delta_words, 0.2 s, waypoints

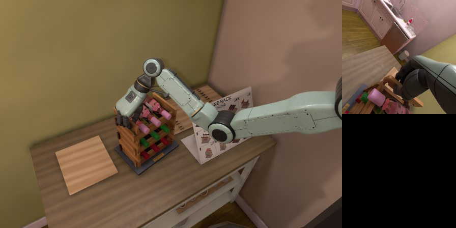R -129 701 656, -7 99 13, -72 4 -70, 6, tips 19 42 148, 30 68 150, 8 68 150, -13 52 67. Base. Camera 1012, 4 70 72, 100 -6 0

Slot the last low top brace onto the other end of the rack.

R down 7 tipaway 0 close 6t501523492i499489495m500488494r500500500 B500500500
